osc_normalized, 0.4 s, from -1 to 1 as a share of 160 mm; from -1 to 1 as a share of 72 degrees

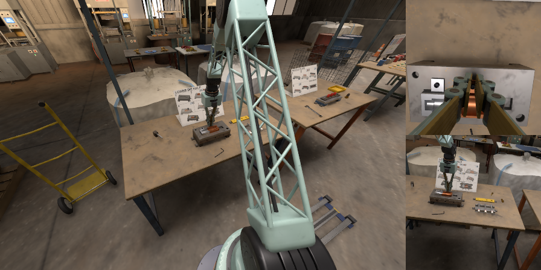R 829 -253 112, 0 1 -100, -10 -100 -1, 7. Base. Camera 56 174 775, 67 -32 -67, -43 -90 0

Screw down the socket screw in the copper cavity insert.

[-0.008, -0.024, 0.000, -0.002, 0.002, -0.286, 0.75, 0.000, 0.000, 0.000]
